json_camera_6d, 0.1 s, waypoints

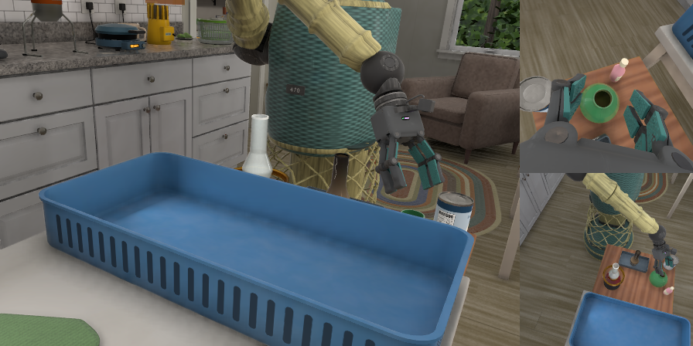R 290 16 862, 19 95 -27, -93 8 -36, 75. Camera 441, 5 -94 -35
{"arm": {"position": [0.290, 0.016, 0.862], "rotation": [0.319, -0.316, -0.894, -0.929, 0.081, -0.360], "gripper": 0.075}}

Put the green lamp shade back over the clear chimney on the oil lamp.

{"arm": {"position": [0.290, 0.020, 0.861], "rotation": [0.319, -0.316, -0.893, -0.929, 0.081, -0.361], "gripper": 0.075}}
